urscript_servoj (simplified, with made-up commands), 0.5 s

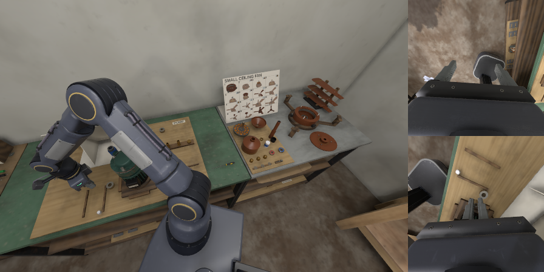R joints 0 43 5 91 -30 52 -36, 519 -191 154, 0 0 -100, 86 -51 0, 9. L joints -34 32 -77 86 16 74 -26, 436 400 324, -1 -1 -100, 26 -96 1, 92. Torso joints 565. Base. Head -76 52. Camera -9 -73 792, 14 -60 -78, -97 -24 0
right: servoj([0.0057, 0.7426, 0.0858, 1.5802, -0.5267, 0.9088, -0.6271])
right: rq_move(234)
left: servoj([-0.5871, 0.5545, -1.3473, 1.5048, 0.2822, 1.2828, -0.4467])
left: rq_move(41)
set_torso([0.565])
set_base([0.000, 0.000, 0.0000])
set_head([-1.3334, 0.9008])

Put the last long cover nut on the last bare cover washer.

right: servoj([0.0333, 0.4736, 0.0027, 1.6289, -0.4005, 1.0630, -0.3809])
right: rq_move(255)
set_base([0.000, 0.000, 0.0003])
